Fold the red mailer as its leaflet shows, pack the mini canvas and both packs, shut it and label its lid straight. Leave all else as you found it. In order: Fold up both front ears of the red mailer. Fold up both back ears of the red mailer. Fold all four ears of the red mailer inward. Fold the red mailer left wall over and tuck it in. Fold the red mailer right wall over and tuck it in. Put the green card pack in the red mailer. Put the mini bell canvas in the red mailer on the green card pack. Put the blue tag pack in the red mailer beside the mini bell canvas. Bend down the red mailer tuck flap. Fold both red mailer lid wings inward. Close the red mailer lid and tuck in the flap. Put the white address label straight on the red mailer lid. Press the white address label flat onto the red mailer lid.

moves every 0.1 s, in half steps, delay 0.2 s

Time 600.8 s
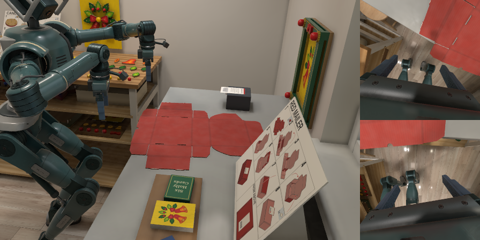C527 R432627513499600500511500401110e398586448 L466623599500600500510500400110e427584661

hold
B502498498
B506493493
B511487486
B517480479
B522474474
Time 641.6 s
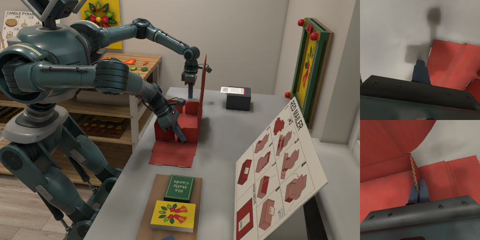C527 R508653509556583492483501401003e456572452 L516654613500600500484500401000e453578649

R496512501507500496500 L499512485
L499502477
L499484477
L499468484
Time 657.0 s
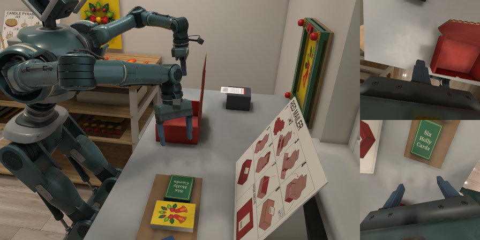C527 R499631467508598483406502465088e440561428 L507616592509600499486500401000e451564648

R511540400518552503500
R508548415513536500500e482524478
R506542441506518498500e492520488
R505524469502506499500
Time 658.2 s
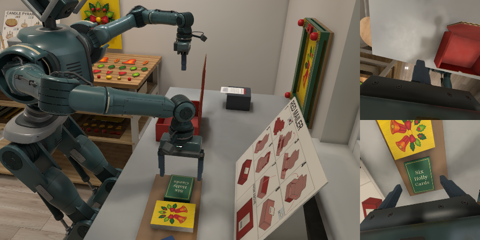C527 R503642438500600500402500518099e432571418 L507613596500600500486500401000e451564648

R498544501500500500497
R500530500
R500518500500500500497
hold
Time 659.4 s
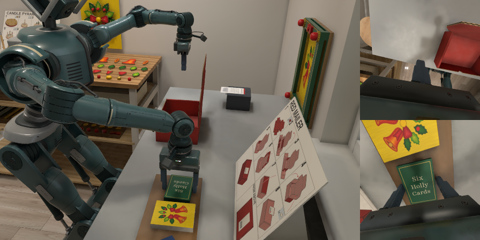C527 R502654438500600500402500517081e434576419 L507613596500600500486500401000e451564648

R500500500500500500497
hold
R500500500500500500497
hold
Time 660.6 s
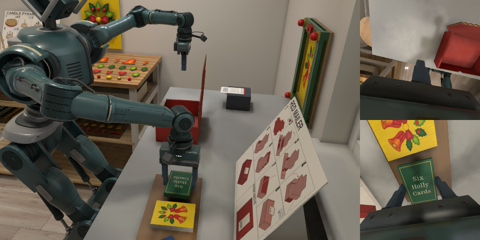C527 R502648439500600500401500517074e433574418 L507613596500600500486500401000e451564648

R492446587500458500500
R491476608500446500500
R490492617500442500500
R488500619501442502500
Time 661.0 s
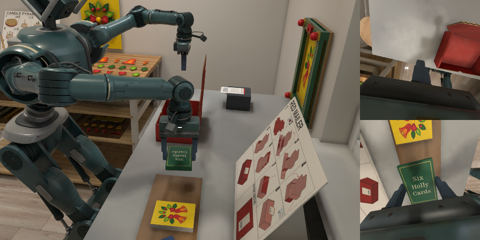C527 R501631449500600500400500499074e433565420 L507613596500600500486500401000e451564648

R490500619501442502500e543492549
R492502618500442500500e543490555
R493500620500440500500
R492500618500440500500
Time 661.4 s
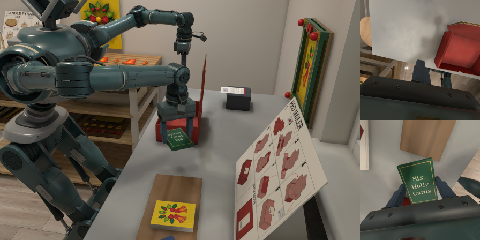C527 R499630474500600500410500457074e441564428 L507613596500600500486500401000e451563648

R494500618500442500500
R499500618502444499500
R500500618500446500500
R507498618500450500500
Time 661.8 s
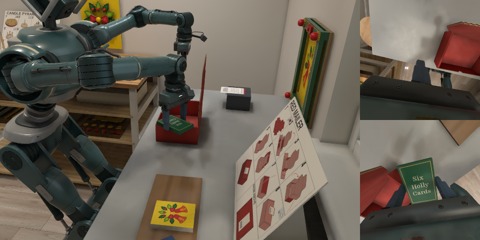C527 R497630499500600499437500423074e450564442 L507613596500600500486500401000e451564648

R511500616500456500500
R516514613500462500500e521514605
R517530604502466499500
R515564573502476499500
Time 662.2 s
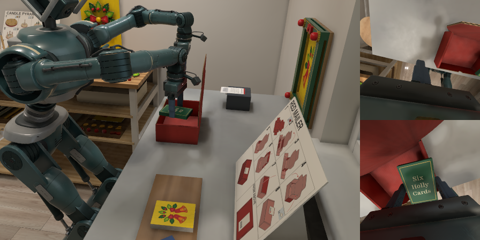C527 R499630524500600500469499405074e458566462 L507613596500600500486500401000e451564648

R512592538499488498500
R510594511499496498500
R509576501
R506552498
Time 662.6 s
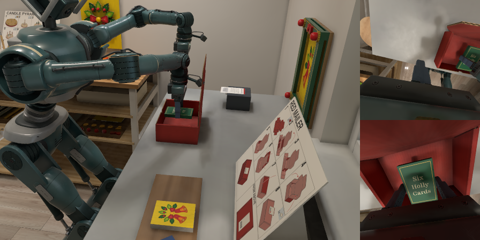C527 R502642540500600500487500401074e460575479 L507613596500600500486500401000e451564648

R502532499502500499515
R499514498
hold
R500500500
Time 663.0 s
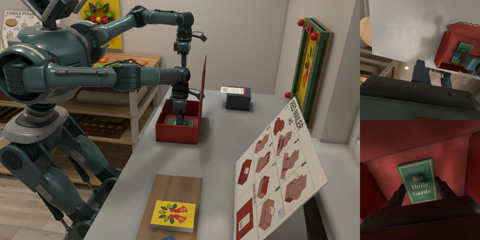C527 R503654541500600500488500401076e461582481 L507613596500600500486500401000e451564648

hold
hold
hold
R496458501
R493416498
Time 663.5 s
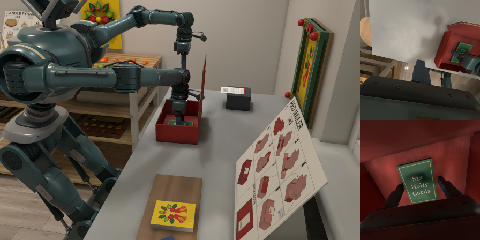C527 R503655540500600500487500401089e461582481 L507613596500600500486500401000e451564648

R489394478
R485402454499500498500
R482434420499500496500
R481470390498500494521
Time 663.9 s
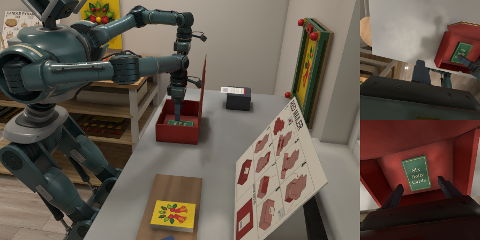C527 R501638538501600501488501401089e460574477 L507613597500600500486500401000e451564648

R484492375498500494500e469472384
R488498373498500494500e461484387
R492500372498500494500e455492393
R498502372498500494500
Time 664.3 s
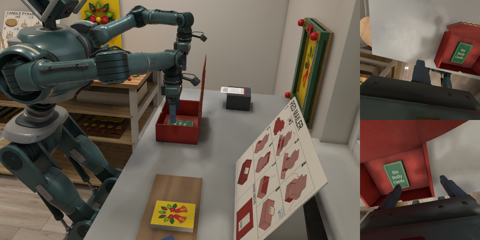C527 R497631515506600500488500401104e456566456 L507613596500600500486500401000e451564648

R502500371498500492500
R503498373498500492500
R502500371498500492500
R502500371498500494500
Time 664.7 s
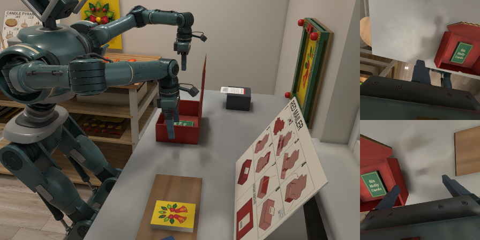C527 R497631488511599499488500401110e445565434 L507613596500600500486500401000e451564648

R503500373498500494500e433506438
R505498372498500492500e434506446
R505498372498500492500e436508453
R507500372498500494500
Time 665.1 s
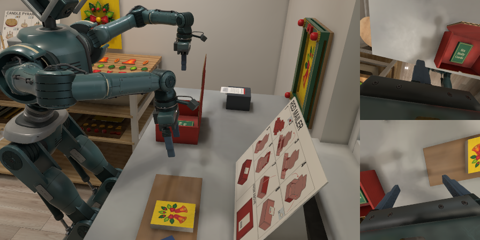C527 R497631460516599498488500401110e431567418 L507613596500600500486500401000e451564648

R507502372498500494500
R505506372498500494500
R502520377498500494500
R501538388498500494500
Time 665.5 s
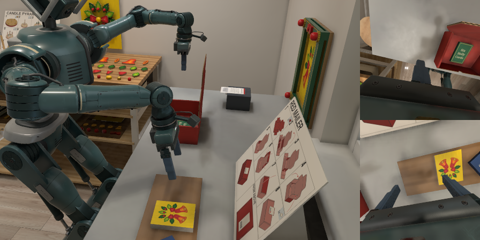C527 R499631433521598498488500401110e419570409 L507613596500600500486500401000e451564648

R499546412
R498540442
R500524473
R501508491
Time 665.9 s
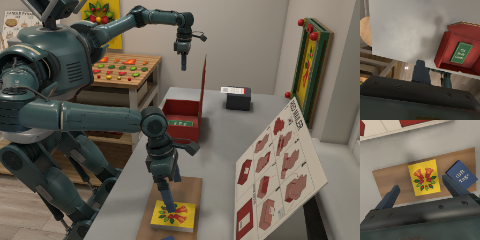C527 R499639412524597498488501401110e412575405 L507613596500600500486500401000e451564648

hold
hold
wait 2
R499526503
R499550503500500500497e509506503
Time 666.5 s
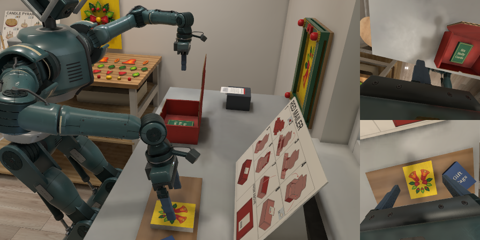C527 R499641410524597497488500401110e412576405 L507613596500600500486500401000e451564648

R499554503e509508503
R501540502500500500497
R498528501
R499518498500500500497
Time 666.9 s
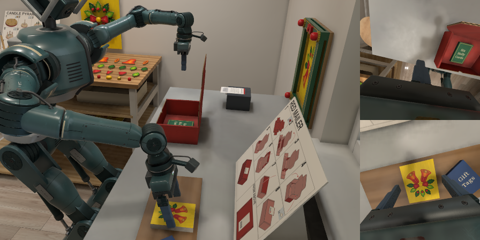C527 R499649410524597497488500401107e413577406 L507613596500600500486500401000e451564648

R500508500
hold
R500500500
R499500498500500500497
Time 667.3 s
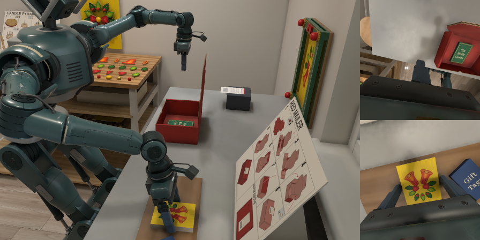C527 R499653410524597497488500401101e414579406 L507613596500600500486500401000e451564648

hold
R500500500500500500497
hold
R500500500500500500497
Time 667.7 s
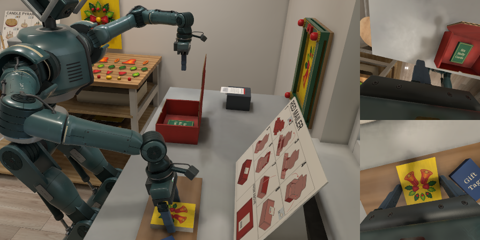C527 R499653410524597497488500401098e414579406 L507613596500600500486500401000e451564648

hold
R500500500500500500497
hold
R500500500500500500497
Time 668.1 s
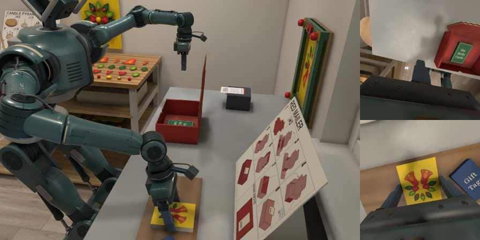C527 R499653410524597497488500401092e414579406 L507613596500600500486500401000e451564648

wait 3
R500470500
R500438500
R500408506
R500398521
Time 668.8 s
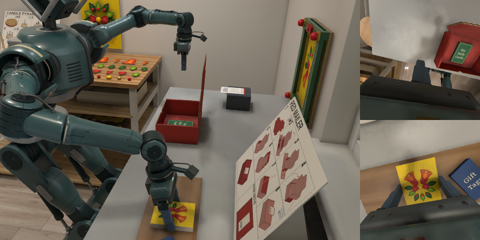C527 R498651410524597497488500401090e413578406 L507613596500600500486500401000e451564648

R503414554500502500500
R501446588
R502476609e523476513
R500494618
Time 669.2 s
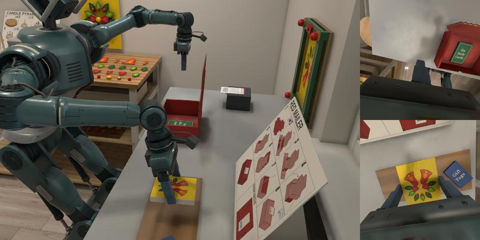C527 R498632415524597497488500401090e411573405 L507613596500600500486500401000e451564648

R501500620
R499500620
R497500619502500499500
R495500620e552484536
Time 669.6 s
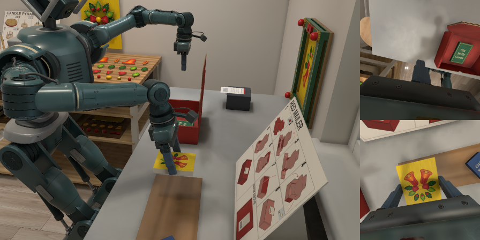C527 R499629439524597496487499401090e418569409 L507613596500600500486500401000e451564648

R492502618e553482541
R492500618e558486548
R492500618e557488553
R492500618503500501500e558486561
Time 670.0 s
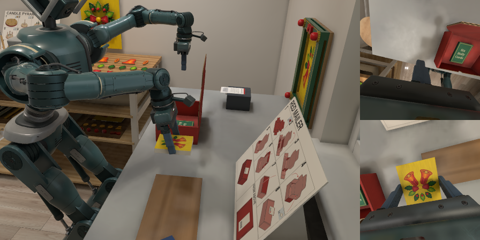C527 R498629464524597496487499401090e429566417 L507613596500600500486500401000e451564648

R495500620e558488569
R499498618e557488578
R500500618
R505500618
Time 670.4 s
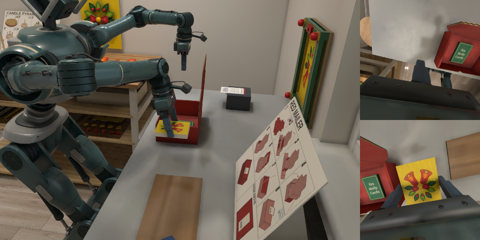C527 R496629490524597497487500401090e442563430 L507613596500600500486500401000e451564648

R509500619
R513500618
R514504615
R517514610
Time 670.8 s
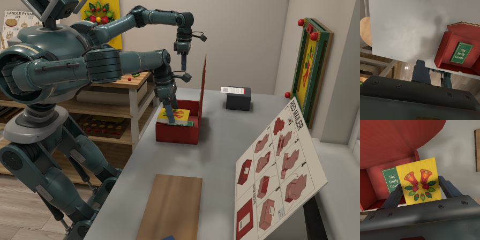C527 R497629515523597496487500401090e453562450 L507613596500600500486500401000e451564648

R518546587
R518578555
R514586525
R510574505501498497500
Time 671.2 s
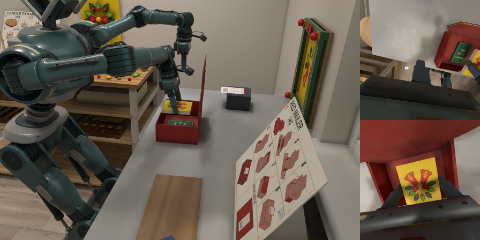C527 R501633537523597496487499401090e459567472 L507613597500600500486500401000e451564648

R506552498
R501532497502500499515
R499514498
hold
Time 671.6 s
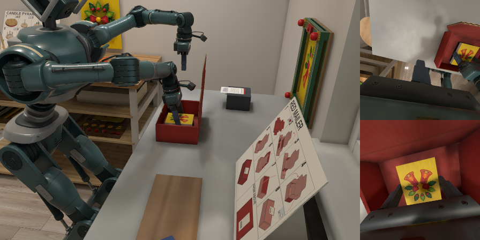C527 R503649540524597497487500401090e461576477 L507613596500600500486500401000e451564648

hold
R500500500
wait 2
R496458501
R492418494
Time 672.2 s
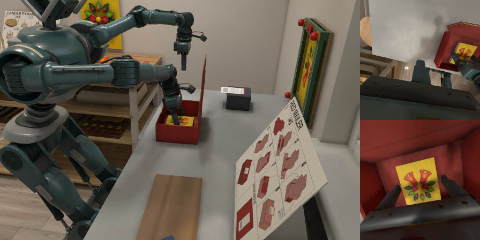C527 R503651540524597497487500401105e461577476 L507613596500600500486500401000e451564648

R485404467500506500500
R481420435499514504500
R479452404500520506500e481460416
R479482383502522506506e473474399
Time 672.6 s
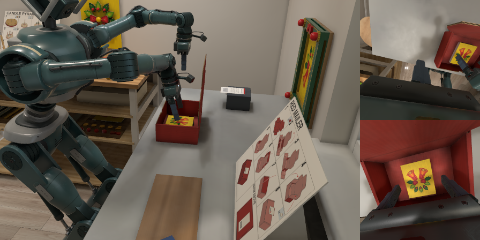C527 R501637538524597497486501401105e460569472 L507613597500600500486500401000e451564648

R479500372502524506500
R484502373502524508500
R490502373501524508500
R496502371500524506500
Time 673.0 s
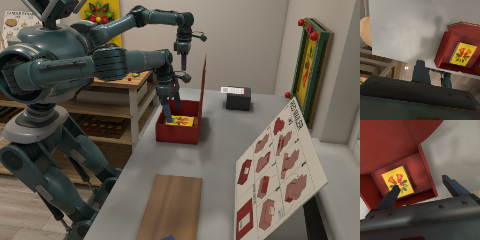C527 R497631515520598495471501404110e454563451 L507613596500600500486500401000e451564648

R498502372502524506500
R498502372502524506500
R498502372502524506500e442504433
R498500372502524506500
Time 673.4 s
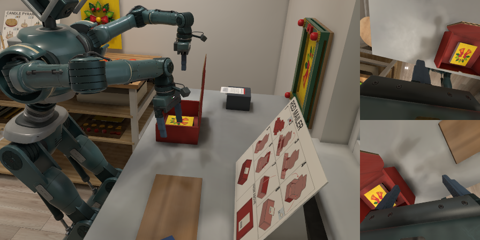C527 R495631488514599493454501411110e444564432 L507613596500600500486500401000e451564648

R498498372502524506500
R498500372502524506500
R496502373504524505500
R495502373503522503500
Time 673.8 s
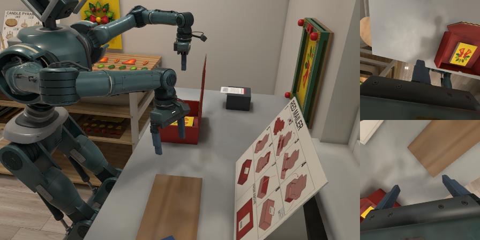C527 R495631461509599494439501421110e432566418 L507613596500600500486500401000e451564648

R495500373503522503500e457508472
R495500373503522503500e466504480
R495500373503522503500
R495502373501522504500
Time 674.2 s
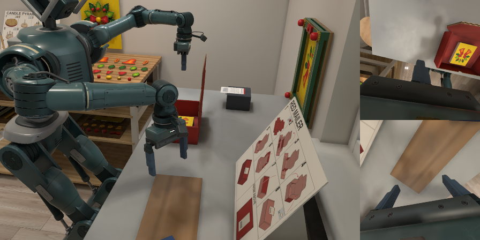C527 R493632434505600496427501432110e421569410 L507613596500600500486500401000e451564648

R495502375502522506500
R495506375504520505500
R494522378503516503500
R493538387501512502500
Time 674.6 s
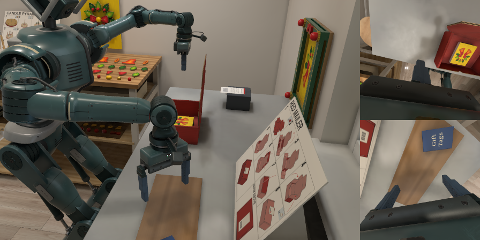C527 R492632407502600499417500445110e417571408 L507613596500600500486500401000e451564648

R495546413
R497542444498502501500
R500524473
R501508491
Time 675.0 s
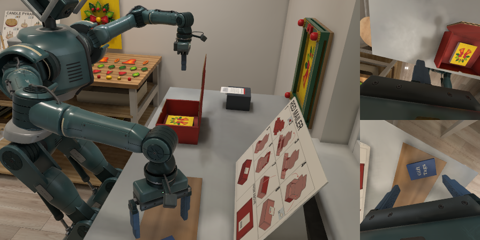C527 R491638384500600501412500452110e421576410 L507613596500600500486500401000e451564648

hold
hold
R500526500
R500548500500500500497
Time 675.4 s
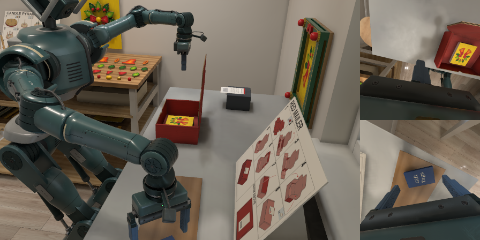C527 R491642380500600500412500453110e423578411 L507613596500600500486500401000e451564648

R500554500
R501542502
R500530500499500498497
R500518500
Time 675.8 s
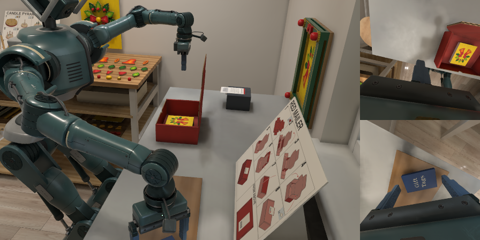C527 R491649380500600500412500453107e424582411 L507613596500600500486500401000e451564648

R500508500500500500497
hold
hold
R498500501500500500497
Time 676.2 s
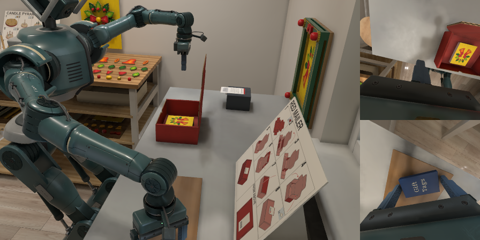C527 R491654380500600500412500453101e424584411 L507613596500600500486500401000e451564648

hold
R500498500500500500497
hold
R500500500500500500497
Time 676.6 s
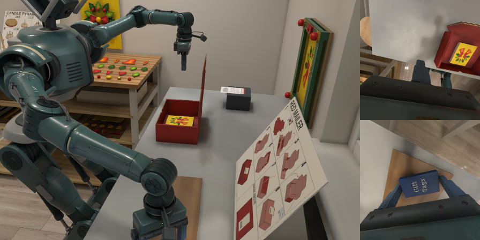C527 R491654381500600500412500453098e424584411 L507613596500600500486500401000e451564648

hold
R500500500500500500497
R500500500
R500500500500500500497
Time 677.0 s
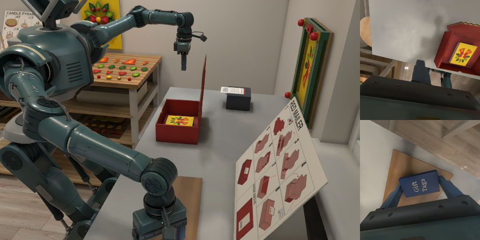C527 R491654380500600500412500453092e424584411 L507613596500600500486500401000e451564648

hold
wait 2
R500470500
R502438499e494466496 Le500500500
R502408506e490452495
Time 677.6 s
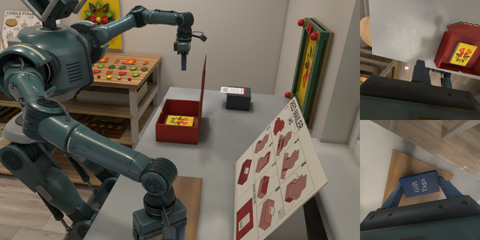C527 R491653381500600500412500453089e424584411 L507613596500600500486500401000e451564648

R502398520500496500500
R505416553500490500500
R508446588500484500500
R511476610500480500500
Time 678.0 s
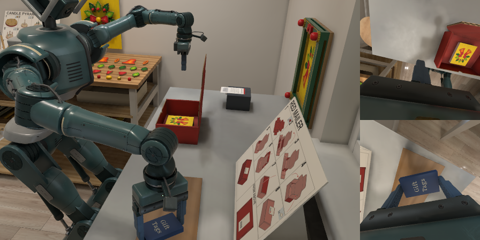C527 R491634383501600500413500451089e422575410 L507613596500600500486500401000e451564648

R511494616500478500500
R509500619503476501500
R510500621503478501500e514486510
R508500621502478499500
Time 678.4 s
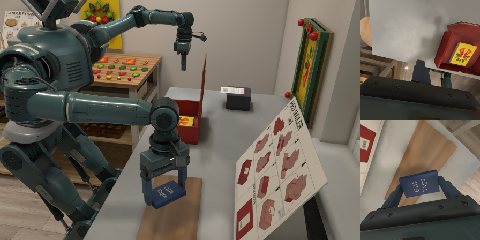C527 R493630406500600499421500438089e418571409 L507613596500600500486500401000e451564648

R506502620502478499500
R503500619502478499500
R501500620501478502500
R502500621500476500500
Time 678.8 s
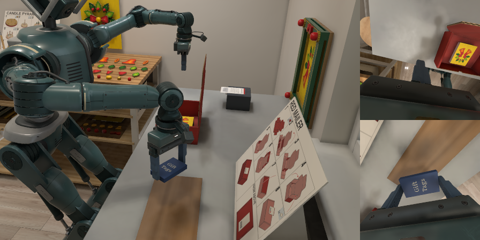C527 R494630432500600500433500426089e422569411 L507613596500600500486500401000e451564648

R499500620502476499500e543486534 L501498497
R499500618502478499500 L504490480
R499500618503478501500 L507480458
R499502620503478501500 L511470436e534470457
